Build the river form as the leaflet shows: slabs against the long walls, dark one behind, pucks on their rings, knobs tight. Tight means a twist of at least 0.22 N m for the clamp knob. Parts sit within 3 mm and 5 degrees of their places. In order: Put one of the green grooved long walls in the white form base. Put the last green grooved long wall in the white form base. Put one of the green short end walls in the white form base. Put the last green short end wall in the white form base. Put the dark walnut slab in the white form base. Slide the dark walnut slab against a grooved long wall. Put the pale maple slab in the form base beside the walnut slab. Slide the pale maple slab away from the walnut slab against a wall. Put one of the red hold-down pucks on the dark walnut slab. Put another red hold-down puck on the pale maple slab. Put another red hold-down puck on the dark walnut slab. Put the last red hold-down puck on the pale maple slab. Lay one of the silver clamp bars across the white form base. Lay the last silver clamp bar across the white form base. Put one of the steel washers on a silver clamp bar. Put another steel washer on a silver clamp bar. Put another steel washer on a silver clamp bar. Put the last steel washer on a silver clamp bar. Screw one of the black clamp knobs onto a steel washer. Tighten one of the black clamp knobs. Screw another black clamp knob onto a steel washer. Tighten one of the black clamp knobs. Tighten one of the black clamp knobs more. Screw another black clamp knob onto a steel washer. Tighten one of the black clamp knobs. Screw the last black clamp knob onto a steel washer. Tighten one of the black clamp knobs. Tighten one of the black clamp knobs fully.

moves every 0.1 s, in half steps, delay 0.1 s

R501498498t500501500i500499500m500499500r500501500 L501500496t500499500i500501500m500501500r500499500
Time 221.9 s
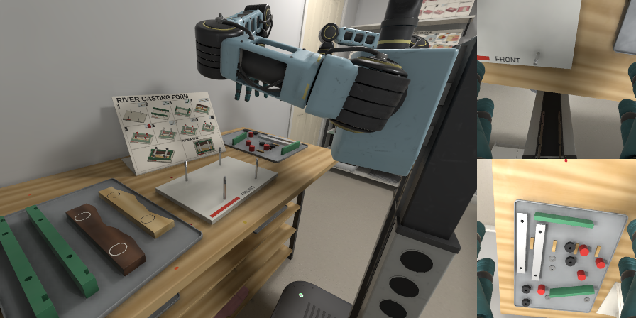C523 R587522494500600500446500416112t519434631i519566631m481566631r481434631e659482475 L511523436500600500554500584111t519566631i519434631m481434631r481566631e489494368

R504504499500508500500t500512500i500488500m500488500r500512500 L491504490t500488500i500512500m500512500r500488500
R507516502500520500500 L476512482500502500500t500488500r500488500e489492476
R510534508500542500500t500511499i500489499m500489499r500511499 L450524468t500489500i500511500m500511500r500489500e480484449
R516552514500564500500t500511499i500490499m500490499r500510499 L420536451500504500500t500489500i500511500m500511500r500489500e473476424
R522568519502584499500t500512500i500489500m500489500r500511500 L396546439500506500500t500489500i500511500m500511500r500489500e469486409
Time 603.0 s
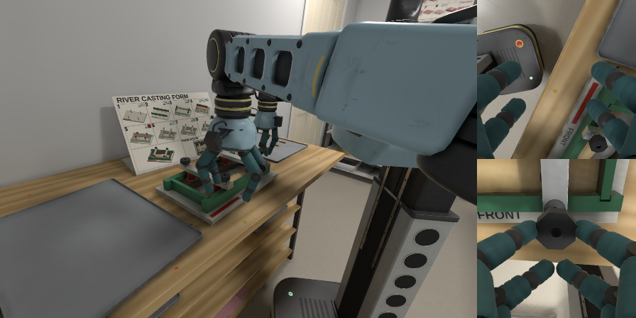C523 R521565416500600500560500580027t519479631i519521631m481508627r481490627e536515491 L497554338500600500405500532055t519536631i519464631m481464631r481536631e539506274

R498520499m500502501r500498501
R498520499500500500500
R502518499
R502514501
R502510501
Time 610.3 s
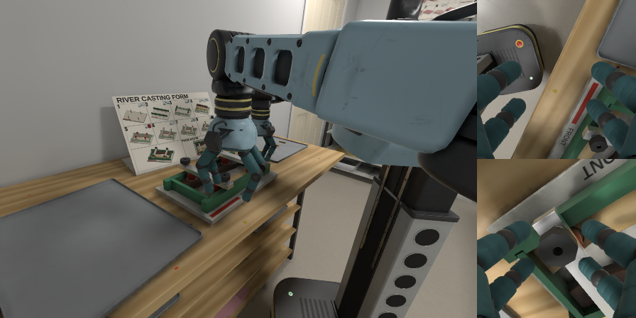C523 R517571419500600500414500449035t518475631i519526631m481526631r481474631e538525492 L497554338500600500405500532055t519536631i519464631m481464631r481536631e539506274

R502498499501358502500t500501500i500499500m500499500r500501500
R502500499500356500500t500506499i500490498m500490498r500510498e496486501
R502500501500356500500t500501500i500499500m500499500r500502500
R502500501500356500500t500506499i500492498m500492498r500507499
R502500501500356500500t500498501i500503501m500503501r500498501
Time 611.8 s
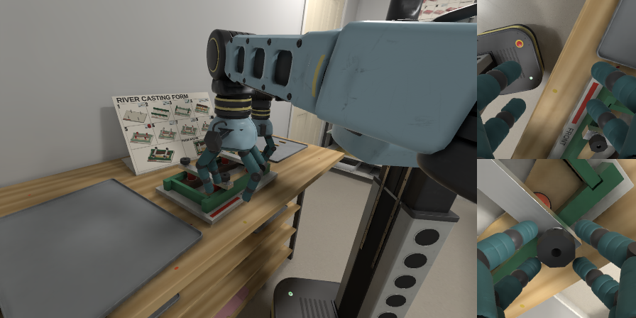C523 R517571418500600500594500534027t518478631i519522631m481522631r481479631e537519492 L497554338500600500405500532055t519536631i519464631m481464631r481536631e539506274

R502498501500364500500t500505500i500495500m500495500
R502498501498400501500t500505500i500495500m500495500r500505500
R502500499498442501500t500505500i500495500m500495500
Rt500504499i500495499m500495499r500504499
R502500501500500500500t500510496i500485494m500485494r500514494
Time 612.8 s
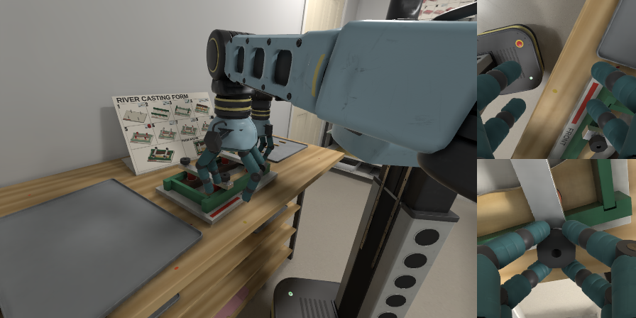C523 R517571418500600500591500542009t519487630i519512630m481512630r481488630e537519492 L497554338500600500405500532055t519536631i519464631m481464631r481536631e539506274

R502498501502646499500t500511496i500485494m500485494r500514494e499506498
R502498501502648499500t500509497i500488495m500488495r500511495
R502498501500648500500t500507497i500490496m500490496r500509496
R502498501500646500500t500505498i500491497m500492497r500507497
R502498501500646500500i500493498m500494498r500505498e500506500
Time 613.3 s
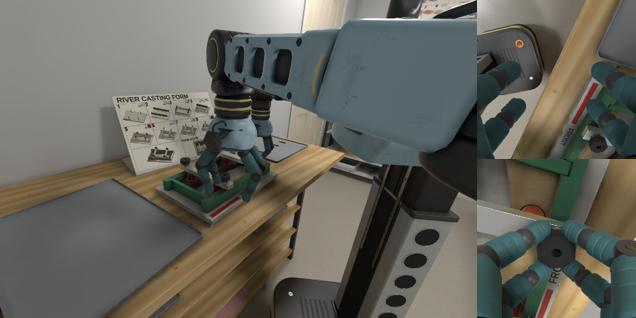C523 R517571418500600500584500446008t519488631i519512631m481511630r481489630e538521492 L497554338500600500405500532055t519536631i519464631m481464631r481536631e539506274

R502498501500646500500t500504499i500494498m500495498r500504498
R502498501500646500500t500503499i500495498m500495498
R502500501500646500500i500496498m500496498r500503499
R504500501499646498500t499503499m500497498
R504500501499648498500t499502499i500497498r500502499
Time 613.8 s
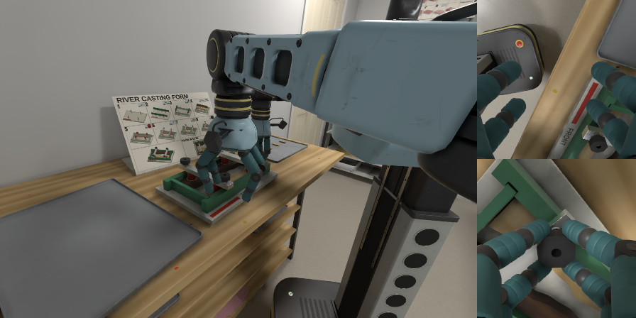C523 R517571418500600500501500400009t519487631i519513631m481512630r481488630e538523492 L497554338500600500405500532055t519536631i519464631m481464631r481536631e539506274

R504500501500648500500t500503499i500496498m500496498r500503499e502510499
R502498499500646500500t500504498i500494498m500494498r500505498
R502498499500646500500t500506497i500491496m500490496r500508497
R502498499500646500500t500507497i500489496m500489496r500509496
R504498499500646500500t500508497i500489495m500489496r500510496e502510501
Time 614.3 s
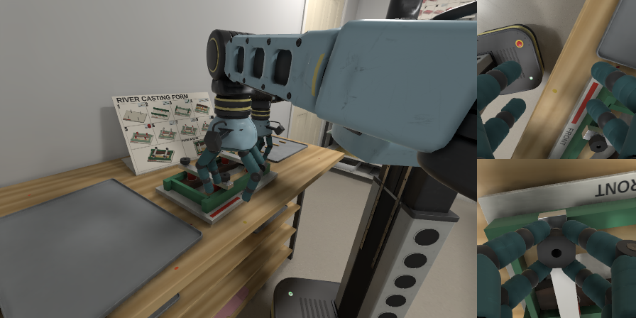C523 R517572418500600500416500445008t519488630i519512630m481512630r481489630e538525491 L497554338500600500405500532055t519536631i519464631m481464631r481536631e539506274

R504498499500646500500t500508497i500487495m500488495r500511495
R504498499500646500500
R502498499500646500500i500488495
R502498499500648500500
R502498499500648500500e501510498
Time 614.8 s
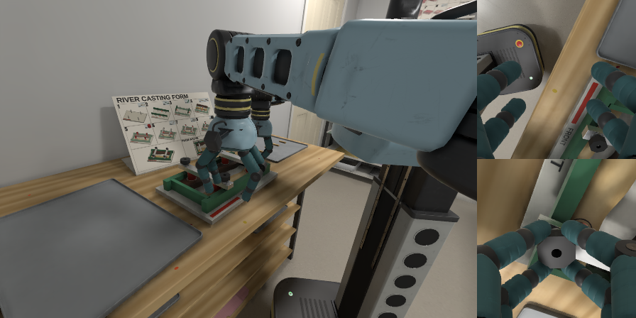C523 R517572418500600500409500541007t519488630i519512630m481512630r481489630e539528491 L497554338500600500405500532055t519536631i519464631m481464631r481536631e539506274

R502498499500648500500t499507498i501489496m501489496r501510497
R502498499500646500500
R502498499500638500500t500505498i500492497m500492497r500507497
R502500499500602500500t500502499i500497499m500497499r500502499
Rt500499500i500501500m500501500r500499500
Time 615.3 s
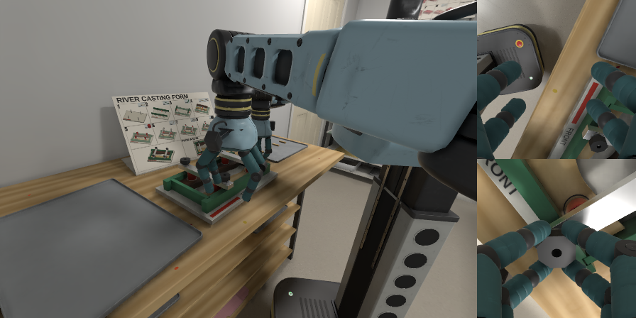C523 R517572418500600499480501598008t519488630i519512631m481512630r481489630e539530490 L497554338500600500405500532055t519536631i519464631m481464631r481536631e539506274

Rt500497500i500503500m500503500r500497500
Rt500495500i500505500m500505500r500495500
R502500501t500491500i500509500m500509500r500490500
Rt500493500i500509500m500509500
Ri500505500m500505500
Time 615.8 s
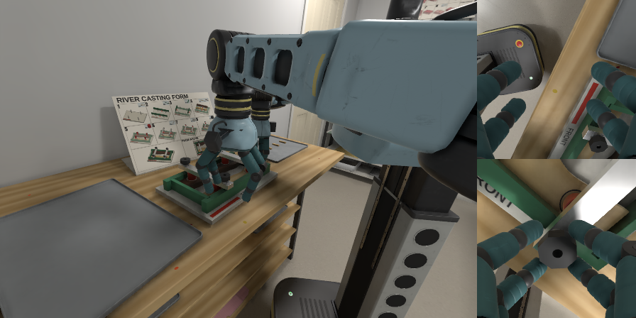C523 R517572418500600500490500600026t519479631i519521631m481521631r481480630e539531490 L497554338500600500405500532055t519536631i519464631m481464631r481536631e539506274

R502498501r500497500
hold
Rr500500501
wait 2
R502490501
R502480501
R502464501
R502456501
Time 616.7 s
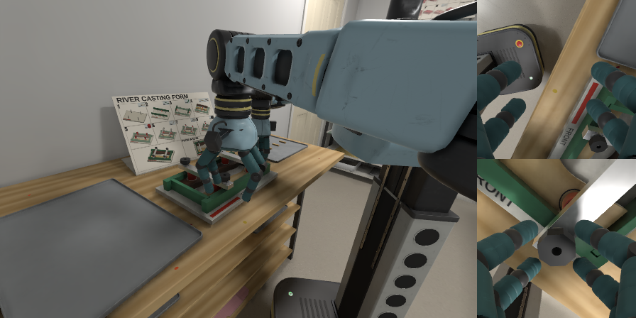C523 R517571418500600500490501600029t519478631i519522631m481523631r481478631e539530490 L497554338500600500405500532055t519536631i519464631m481464631r481536631e539506274

R502454499e486470495
R502460499502500499500e487468497
R502474499
R502486501
R502494501
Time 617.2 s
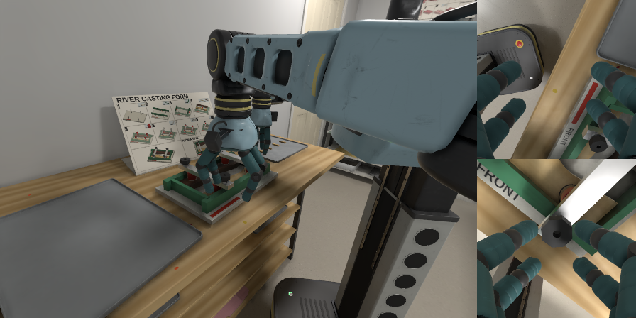C523 R517562418500600500490500600029t519478631i519522631m481523631r481478631e537525490 L497554338500600500405500532055t519536631i519464631m481464631r481536631e539506274

hold
hold
hold
B499499503
B495495514
B490489529
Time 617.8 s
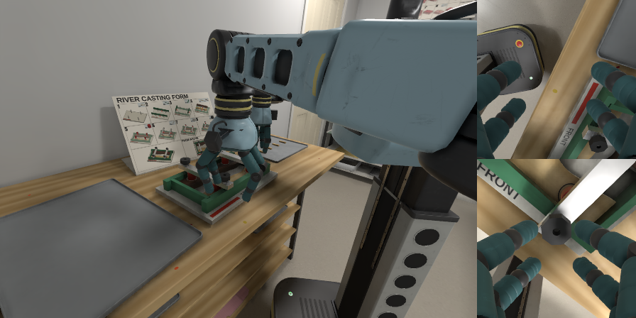C523 R517562418501600500490500599029t519478631i519522631m481523631r481478631e536525489 L498554338500600500405500531055t519536631i519464631m481464631r481536631e541506274

B484483545
B480479557
B477475567
B475473573
B475471576
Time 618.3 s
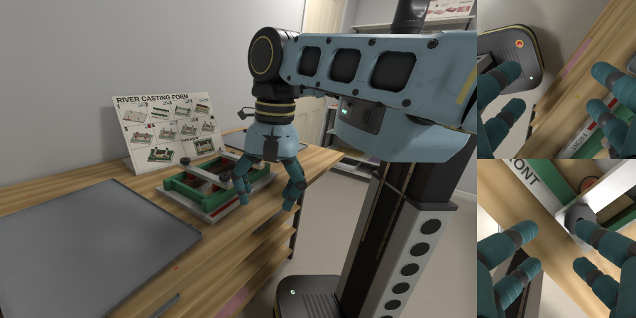C523 R523562411500600500471500596029t519478631i519522631m481523631r481478631e527525485 L519553329500600500401500513055t519536631i519464631m481464631r481536631e577506275

B475472575
B476473571
B479477562
B483481551
B487487537
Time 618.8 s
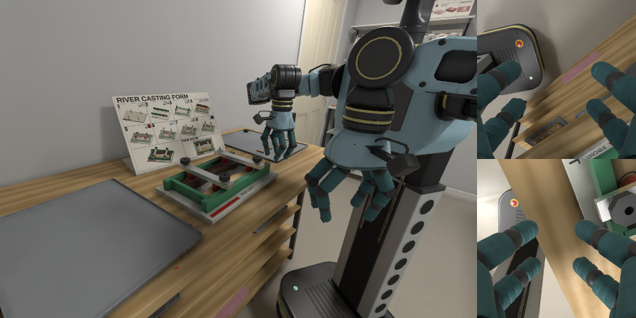C523 R532562405500600500449500586029t519478631i519522631m481523631r481478631e518525477 L549553324500600500401500488055t519536631i519464631m481464631r481536631e615506284

B492492522
hold
hold
hold
hold
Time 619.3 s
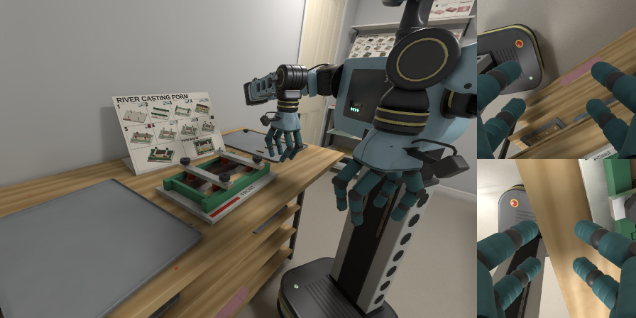C523 R534562403500600501444500583029t519478631i519522631m481523631r481478631e517525475 L555554323500600500402500483055t519536631i519464631m481464631r481536631e622506287

hold
hold
hold
hold
R494500516t500494500i500505500m500505500r500494500e501486518
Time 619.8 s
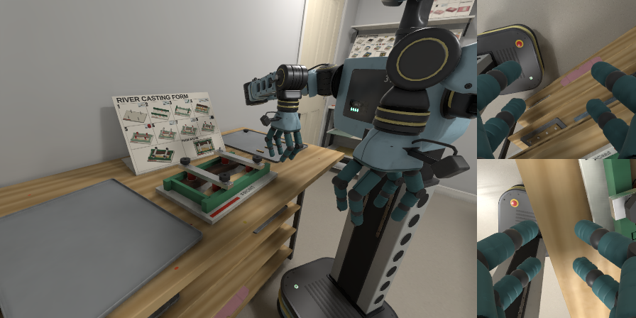C523 R534562403500600500444500583029t519478631i519522631m481523631r481478631e517525475 L555554323500600500402500483055t519536631i519464631m481464631r481536631e622506287

R485500537500498500500t500493500i500507500m500506500r500493500e504472546
R469498571
R455498599500496500500i500503500
R444498621500496500500
R440500630500494500500
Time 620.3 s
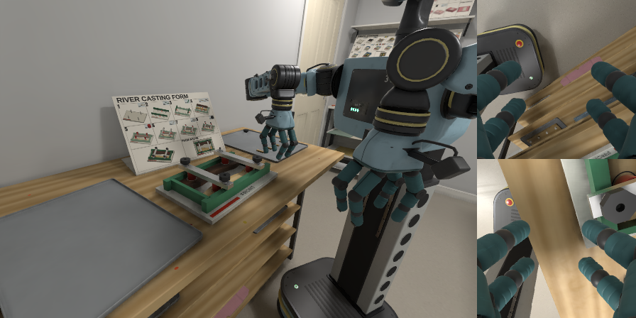C523 R529562414500600500443500582042t519471631i519529631m481528631r481471631e521520491 L555554323500600500402500483055t519536631i519464631m481464631r481536631e622506287

R439500635
R439500635502494499500
R439500635502494501500
R441500634502494501500
R450498636501494502500
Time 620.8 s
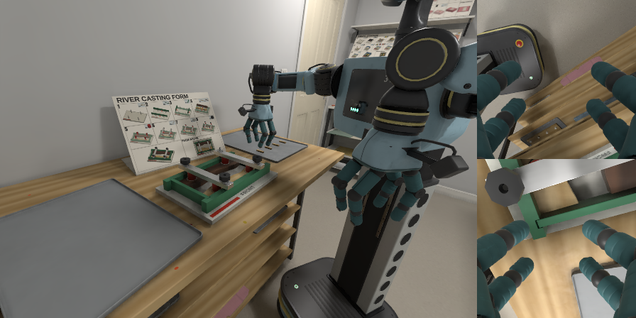C523 R517562440501600500440501580042t519471631i519529631m481529631r481471631e538514515 L555554323500600500402500483055t519536631i519464631m481464631r481536631e622506287

R462498633
R478498616502496499500
R489498598502496501500
R499502596
R504504605501496502500
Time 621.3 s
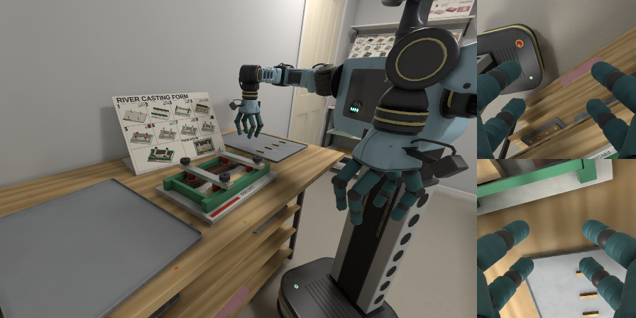C523 R510562463500600500437500578042t519471631i519529631m481529631r481471631e556507527 L555553323500600500402500483055t519536631i519464631m481464631r481536631e622506287

R508510622500496500500
R512514634500496500500e604462523
R512518642502496499500e595470515
R510518644502494501500
R510520644
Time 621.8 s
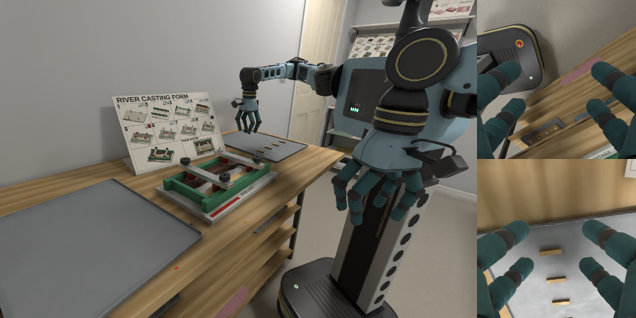C523 R511565488500600499435501576042t519471631i519529631m481529631r481471631e576500531 L555553323500600500402500483055t519536631i519464631m481464631r481536631e622506287

R510522644502494499500
R512522644502494499500
R512522644
R510522644502494501500
R510522644e523506500
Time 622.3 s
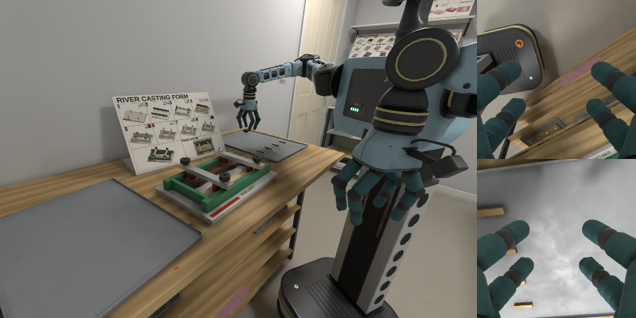C523 R513569517501600500432501573042t519471631i519529631m481529631r481471631e586496531 L555554323500600500402500483055t519536631i519464631m481464631r481536631e621506287

R511522646502494501500
R510522644
R510522644502494499500
R510522644502494499500
R510522644502494499500
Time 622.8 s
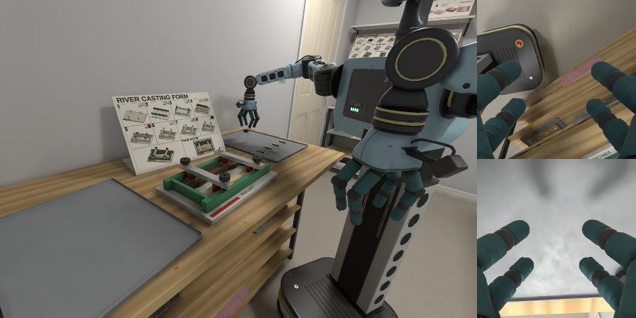C523 R515574545500600499429501571042t519471631i519529631m481529631r481471631e586498531 L555553323500600500402500483055t519536631i519464631m481464631r481536631e621506287

R512522642502494501500
R511520640
R510520634502494501500
R508516612
R504512584
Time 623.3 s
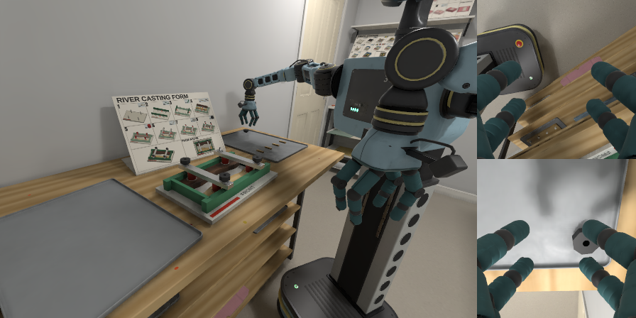C523 R517579574500600499427501568042t519471631i519529631m481529631r481471631e576504532 L555553323500600500402500483055t519536631i519464631m481464631r481536631e621506287

R501506549
hold
hold
hold
hold
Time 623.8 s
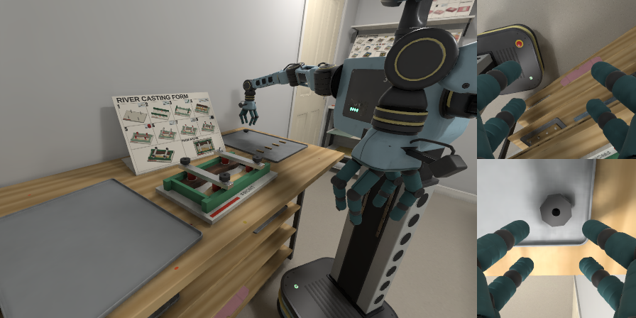C523 R517580582500600500426501567042t519471631i519529631m481529631r481471631e571506531 L555554323500600500402500483055t519536631i519464631m481464631r481536631e622506287

hold
R502498499
R502500499
R504512499
R503526497
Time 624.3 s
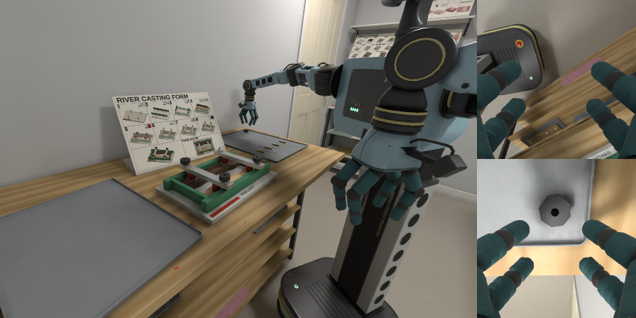C523 R517580582500600500426500567042t519471631i519529631m481529631r481471631e571507531 L555554323500600500402500483055t519536631i519464631m481464631r481536631e621506287

R501542498
R501550496
R501544498
R501534498t500505500i500495500m500495500r500505500
R502518499t500510500
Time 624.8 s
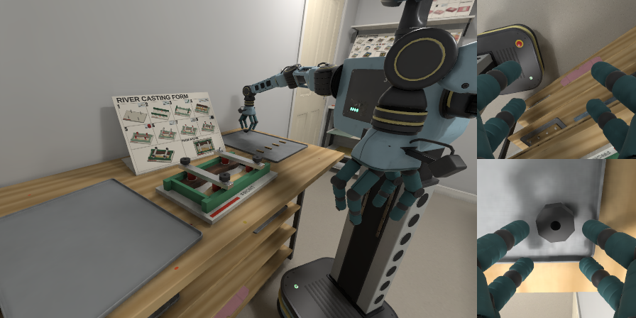C523 R517589582500600500426501567040t519472631i519528631m481528631r481472631e568509531 L555554324500600500402500483055t519536631i519464631m481464631r481536631e621506287

R504510499t500504500i500495500r500505500
Rt500504500i500495500m500496500r500506500
Rt500503500i500499500m500496500r500505500
Rt500504499i500492498m500493498r500508498
R502498499t500515494i500475490m500476491r500524490
